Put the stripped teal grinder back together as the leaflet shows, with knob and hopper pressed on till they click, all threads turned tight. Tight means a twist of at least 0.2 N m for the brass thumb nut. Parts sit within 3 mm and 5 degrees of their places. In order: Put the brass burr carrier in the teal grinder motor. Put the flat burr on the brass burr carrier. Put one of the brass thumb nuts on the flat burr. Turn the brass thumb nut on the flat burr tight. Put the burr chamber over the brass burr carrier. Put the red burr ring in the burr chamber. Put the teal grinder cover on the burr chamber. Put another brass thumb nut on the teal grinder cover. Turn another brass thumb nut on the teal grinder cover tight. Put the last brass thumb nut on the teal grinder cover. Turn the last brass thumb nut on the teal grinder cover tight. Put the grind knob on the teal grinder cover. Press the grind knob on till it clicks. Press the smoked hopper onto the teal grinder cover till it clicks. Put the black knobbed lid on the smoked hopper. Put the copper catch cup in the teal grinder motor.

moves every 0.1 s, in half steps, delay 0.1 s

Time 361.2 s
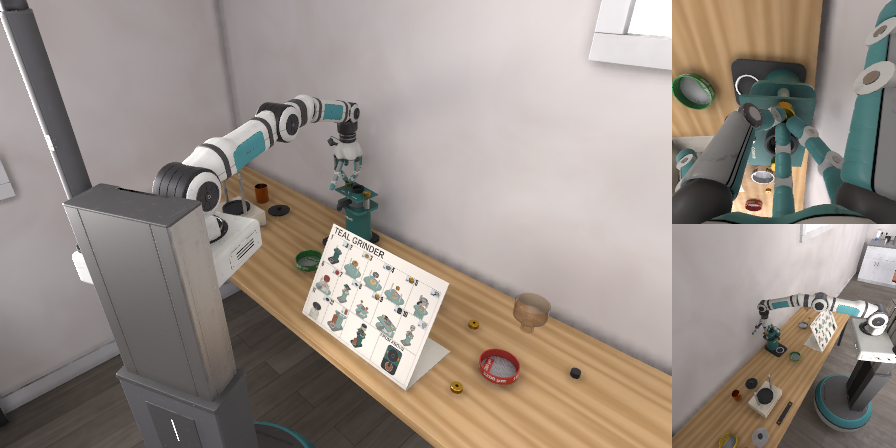C530 R504685646500600500596500473006t500489647i610465632m507508647r493508647l388463630e456600559

R498492495500418500500m500501500
R498494495500398500500
R500496496500396500500
R499498497500396500500m500499500
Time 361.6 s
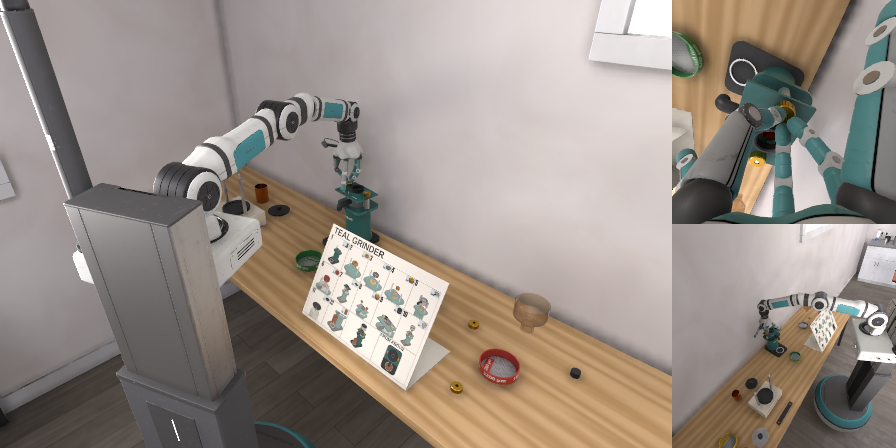C530 R504684646500600500595500532007t500489647i610465632m507510647r493509647l388463630e456599559

R499498497500396500500
R500498496500394500500
R500498496500394500500
R500498496500396500500
